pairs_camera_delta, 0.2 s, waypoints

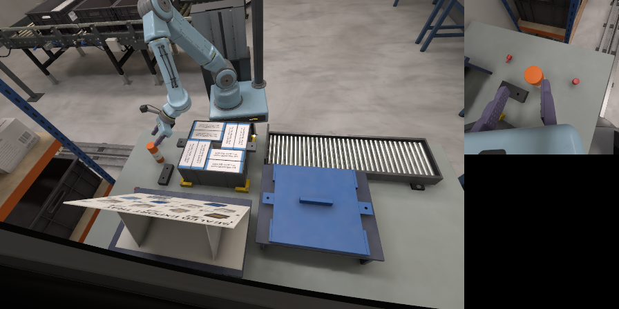R -335 -90 931, -66 64 40, -36 -73 57, 55. Base. Camera 813, -12 -58 -80

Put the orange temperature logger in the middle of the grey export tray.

position x=-25 y=+25 z=+18 | base forward=+0 left=+0 turn_left=-0.1
